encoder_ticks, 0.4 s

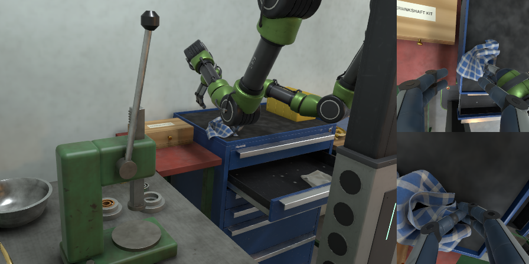R joints -18 13 88 8 -63 168, 585 -43 977, -1 0 -100, -88 -48 1, 0, tips 0 -2 143, 12 0 146, -12 2 145. L joints -4 20 99 48 -99 108, 603 82 1113, 18 -14 -97, 0 -99 14, 55, tips 0 37 145, 12 -35 147, -12 -36 146. Torso joints 785. Base. Camera -625 909 1489, 80 -51 -33, -52 -85 6
1842,2199,3053,2136,1332,3961,0,0,-2,143,12,0,146,-12,2,145,1997,2278,3172,2590,925,3274,55,0,37,145,12,-35,147,-12,-36,146,785,0,0,2048

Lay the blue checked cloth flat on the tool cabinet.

1849,2198,3094,2151,1288,3938,9,0,-18,145,12,15,146,-12,17,146,1997,2278,3173,2590,925,3274,55,0,37,145,12,-36,147,-12,-35,146,785,0,0,2048
